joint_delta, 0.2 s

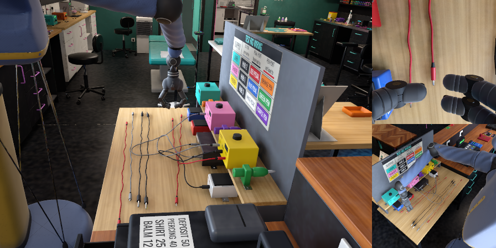R joints 82 18 -113 87 -64 -7 0, 761 -25 881, 1 0 -100, -93 37 -1, 19, tips 0 -21 158, 15 20 160, -15 20 160. Torso joints 918. Base. Camera 304 -1469 1501, 32 85 -43, 94 -33 5

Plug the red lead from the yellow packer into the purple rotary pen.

R487497486484520497463496t500502499i500498499m500498500 B500500500
